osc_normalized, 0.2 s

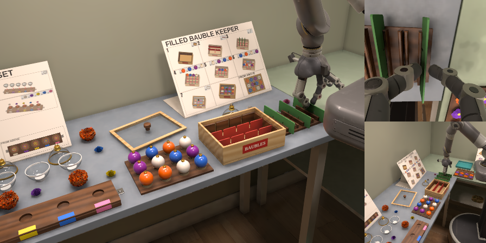R 429 -221 865, -2 -9 -100, -20 -98 9, 10, tips 0 -18 176, 30 124 157, 0 15 178, -30 125 157. Base. Camera -213 811 1455, 70 -51 -49, -62 -78 -7

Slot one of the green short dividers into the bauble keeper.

[0.001, -0.001, -0.027, 0.000, 0.000, 0.000, 0.87, 0.000, 0.000, 0.000, 0.000, 0.000, 0.000, 0.000, 0.000, 0.000, 0.000, 0.000, 0.000, 0.000, 0.000, 0.000]
